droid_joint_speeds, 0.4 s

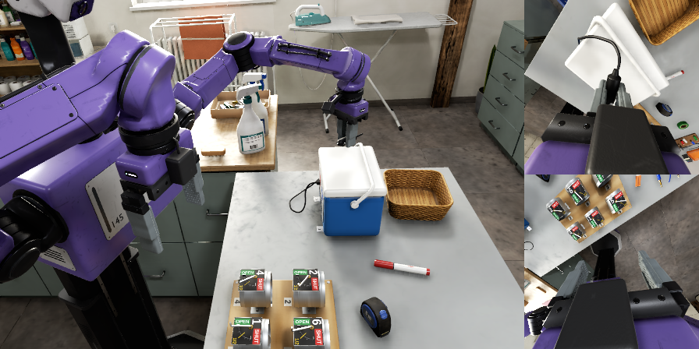R joints 151 41 68 100 4 -130 102, 392 -162 450, 0 0 -100, 0 -100 0, 94. L joints 150 67 32 93 -36 -108 108, 487 451 251, 0 0 -100, 85 -52 0, 20. Torso joints 832. Base. Camera 698 -471 805, -38 72 -58, 91 42 -7

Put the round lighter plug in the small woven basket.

[0.02, 0.01, 0.00, 0.03, 0.01, 0.00, 0.02, 0.00, 0.04, 0.03, -0.01, 0.04, -0.01, -0.03, 0.03, 1.00, 0.000, 0.246, 0.000, 0.000]
